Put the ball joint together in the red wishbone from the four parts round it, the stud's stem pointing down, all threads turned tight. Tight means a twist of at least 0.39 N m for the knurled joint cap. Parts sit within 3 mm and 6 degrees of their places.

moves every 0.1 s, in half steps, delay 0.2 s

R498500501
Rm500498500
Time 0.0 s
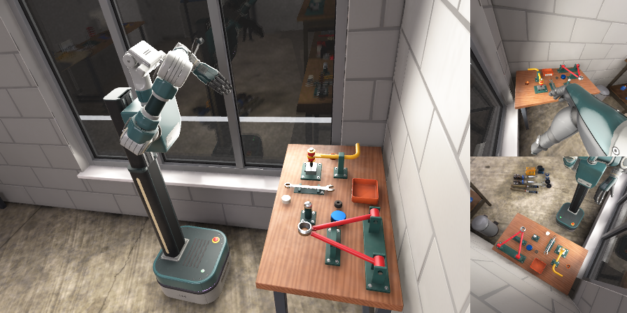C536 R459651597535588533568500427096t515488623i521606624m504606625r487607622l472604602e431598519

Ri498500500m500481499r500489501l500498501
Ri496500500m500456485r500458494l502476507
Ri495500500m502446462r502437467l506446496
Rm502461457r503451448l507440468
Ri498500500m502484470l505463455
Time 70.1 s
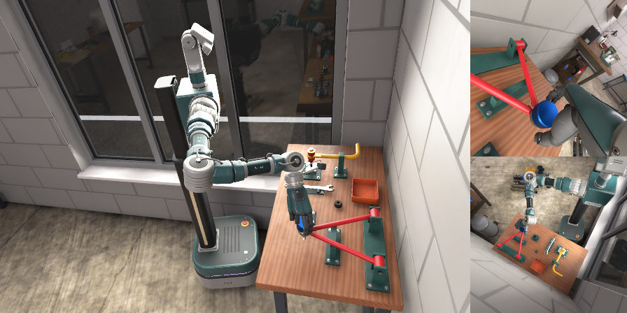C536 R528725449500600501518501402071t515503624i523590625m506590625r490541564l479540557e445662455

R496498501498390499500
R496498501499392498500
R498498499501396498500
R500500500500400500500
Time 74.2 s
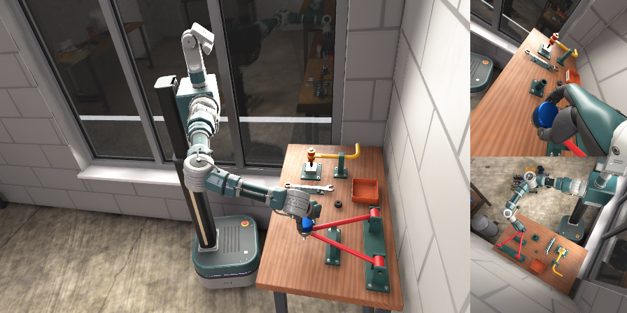C536 R527725449499600500555500583051t514513624i523578625m506579625r490541557l479541552e442666455

R496498499498606499500
R496498501498604499500
R496498501498602499500t503518498m500488498
R496498501496600499500t503516498i499489499m500489498
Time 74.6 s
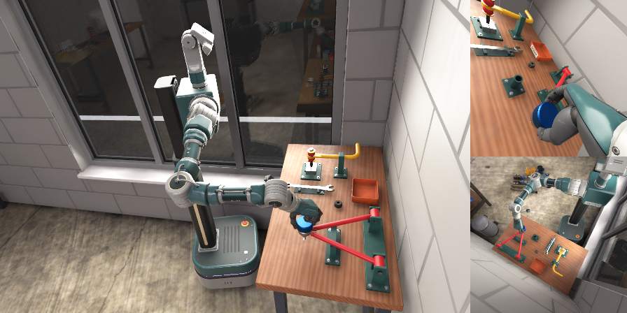C536 R528725449500600501599500516050t514514624i524578625m506580625r490543556l478542551e423682460

R496500501496600501500t502515498
R496500501498602501500
R495500503498606501500t501513499i498489499m500489498
R495500503498610501500
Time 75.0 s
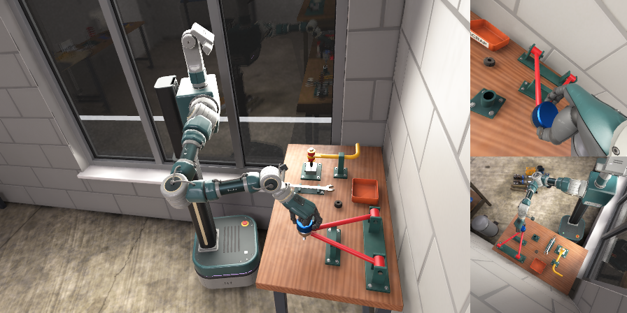C536 R528725449500600500591500458050t515514624i524579626m506580625r490543556l478542551e422683460

R495500503499614502500
R493500502499614502500
R494500500498612501500e632336496
R492498500497600503500t499514498i498489498
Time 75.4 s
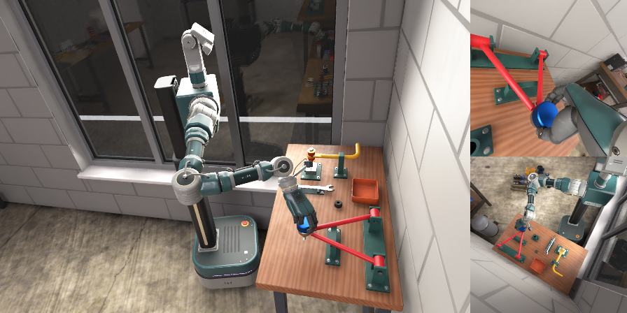C536 R528725449501600501538501408051t516514625i524579626m506580625r490543556l478542551e435674456

R493498502497584503500t499512498i499491498m500492498
R493498502499556502500t499505500i500497500m500498500
R493498504500532500500t500501500i500501500m500501500
R493498504500514500500t500499500i500502500m500502500
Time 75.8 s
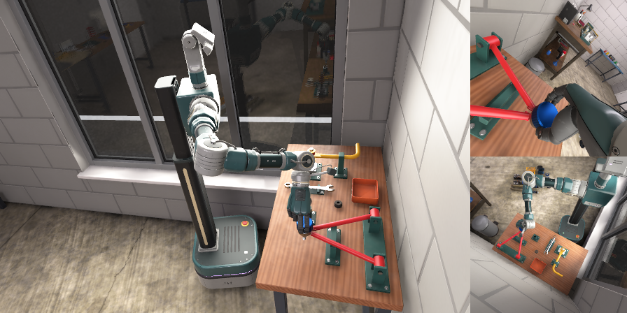C536 R528725449500600499466500406051t517513625i524578625m506579625r490543556l478542551e461645459

Ri499503500m500502500
Rt499499500i499502500m500503500
Rt499497500i500504500m500504500
Rt499497500
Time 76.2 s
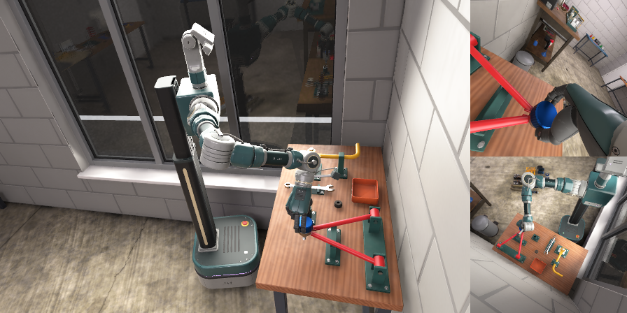C536 R527725449500600500457500410055t517511625i524581626m506581625r490543556l478542551e463645459

Rr500499501l500499501
R499498502t499500500i500501500r500499502
R500498500r500498506l501498505
Ri499500500r500499504l501499504
